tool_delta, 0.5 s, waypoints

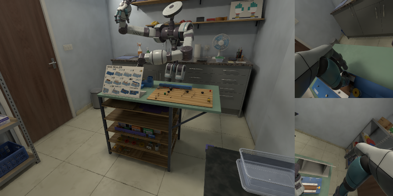R -243 -100 1715, 0 100 0, -63 0 -78, 119, tips 21 -14 152, 30 130 154, 6 130 155. L -104 479 1662, -1 100 -3, 49 -2 -87, 24, tips 22 -36 153, 34 -80 155, 9 -80 154. Base. Camera 1395, -2 41 91, 100 4 0

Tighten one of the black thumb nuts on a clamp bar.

R499500500t500500500 L501500500504496413499t500501500i500500500m500500500
